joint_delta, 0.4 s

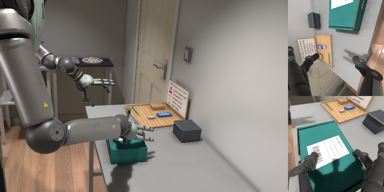R joints 15 24 -47 87 -32 -17 104, 495 49 95, 34 71 -61, 93 -34 12, 100, tips 0 -60 145, 23 102 129, 0 57 146, -23 102 129. L joints -37 55 -26 136 28 -48 36, 372 282 194, 70 1 -72, -72 0 -70, 90, tips 0 55 145, 23 -103 129, 0 -53 147, -23 -102 129. Torso joints 934. Base. Camera 252 -997 695, 25 90 -35, 97 -24 8

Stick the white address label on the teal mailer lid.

R499508506529490482513505t500496500i500500500m500505500r500500500 L500500500501501500499501t500499500i500500500m500500500r500500500 B500500500
